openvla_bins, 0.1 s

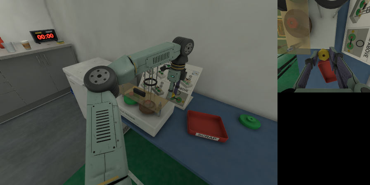R 183 3 616, 0 81 59, 61 -47 64, 34. Base. Camera 513, 0 -80 -59

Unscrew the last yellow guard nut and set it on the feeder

127 138 140 128 150 143 51 128 128 128
